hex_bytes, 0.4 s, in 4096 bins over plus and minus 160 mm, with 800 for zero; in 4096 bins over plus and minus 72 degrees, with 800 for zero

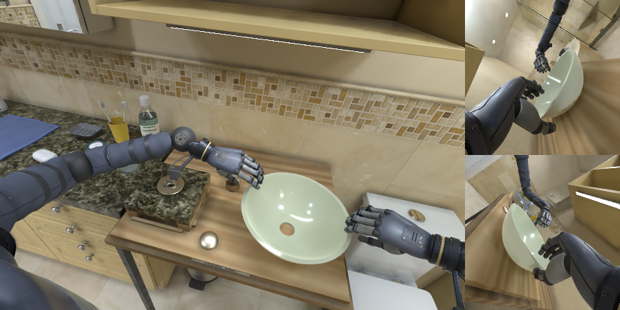R 344 471 306, -28 78 56, -81 -50 29, 30, tips 15 24 124, 21 69 125, 4 69 125, -12 70 122, -28 72 109. L 74 469 459, 63 77 6, -67 50 55, 71, tips 15 -3 125, 21 -89 126, 4 -90 126, -13 -91 122, -28 -88 109. Camera 1481, 5 62 78, 100 -7 0

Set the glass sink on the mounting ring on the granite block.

84C7F98C6800800800DB48088A07D88007A27EE8017D17F480080080080080080084D80A8CC8008008009568017608027FF8C68008018D78018008CF8008018B4800
